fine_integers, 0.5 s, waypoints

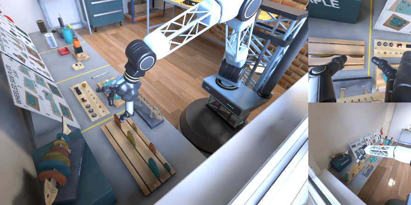R 855 17 891, 38 -15 -91, 10 -97 20, 72, tips 0 -49 176, 30 122 160, 0 46 178, -30 122 160. Camera 985 522 1439, -38 -60 -71, -86 52 2
85520,1720,89067,29004,1985,5568,7186,0,-4934,17590,3034,12151,15992,0,4582,17804,-3034,12194,15952

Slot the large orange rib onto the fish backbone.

85695,1881,87179,29005,1991,5564,7192,0,-4927,17590,3034,12446,15711,0,4649,17725,-3034,12556,15586
